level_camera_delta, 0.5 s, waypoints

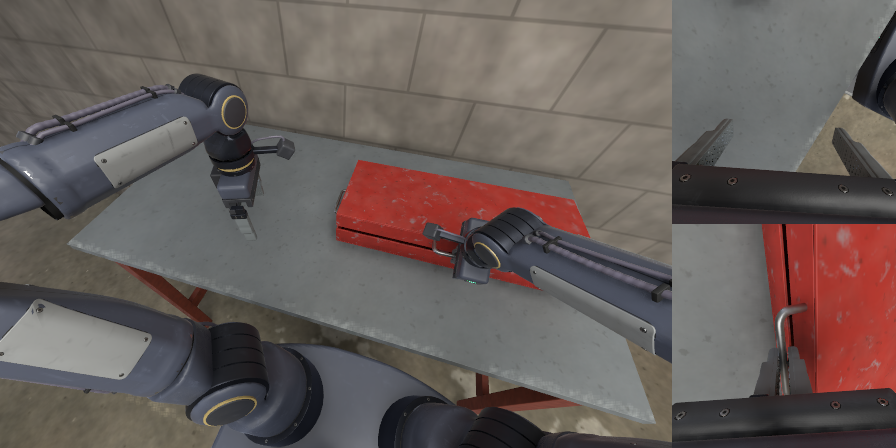R 265 494 293, 14 90 41, 26 -43 86, 9. L -167 407 349, 0 100 0, 6 0 -100, 110. Base. Camera 591, 0 79 61, 100 0 0

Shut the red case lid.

R499508499500502502491 L500500500 B500500500
